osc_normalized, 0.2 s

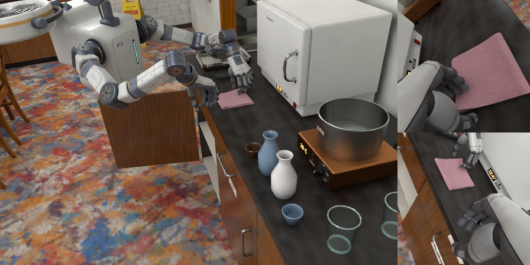R 526 -115 911, 1 0 -100, 14 99 0, 29, tips 15 25 125, 21 69 125, 4 69 125, -12 69 122, -28 71 109. L 496 203 818, -2 -1 -100, -84 54 2, 41, tips 15 -19 124, 21 -74 126, 4 -75 124, -12 -75 122, -28 -77 110. Camera 1138 -977 1494, -50 67 -55, 84 54 -10

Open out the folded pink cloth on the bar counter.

[0.000, 0.000, 0.000, 0.000, 0.000, 0.000, 0.40, 0.000, 0.000, 0.000, 0.000, 0.000, 0.000, 0.000, 0.000, 0.000, 0.000, 0.000, 0.000, 0.000, 0.000, 0.000, 0.015, -0.007, -0.001, 0.000, 0.000, 0.000, 0.33, 0.000, 0.000, 0.000, 0.000, 0.000, 0.000, 0.000, 0.000, 0.000, 0.000, 0.000, 0.000, 0.000, 0.000, 0.000]
